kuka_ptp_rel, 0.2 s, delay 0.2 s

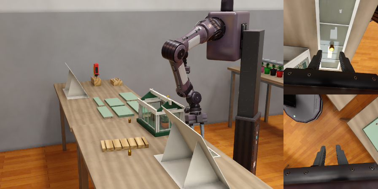R joints 94 45 -121 109 -63 -6 48, 416 -199 212, 0 0 -100, 97 24 0, 26. L joints 46 71 -124 117 -39 -43 87, 70 340 60, -23 20 -95, -64 -77 0, 44. Torso joints 922. Base. Camera -529 1904 732, 50 -83 -26, -86 -52 -1

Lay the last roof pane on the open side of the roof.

L: PTP_REL {A1 -0.04, A2 -0.19, A3 0.08, A4 0.14, A5 -0.24, A6 -0.17, A7 0.37}
